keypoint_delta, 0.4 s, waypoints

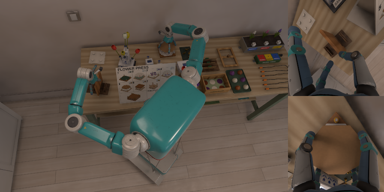R 254 1323 1147, 3 100 -1, 98 -2 17, 126, tips 0 -71 124, 73 0 123, 0 74 123, -71 0 123. L -292 1177 704, 5 93 37, 99 0 -12, 24, tips 0 19 123, 96 0 109, 0 -19 123, -96 0 108. Base. Camera 1390, 4 89 45, 100 -4 0

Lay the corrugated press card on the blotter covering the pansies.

R500523500507498503489502499t499506502i490497504m498494502r511497503 L501545524505499499497499500t500500500i500500500m500500500r500500500 B500500500
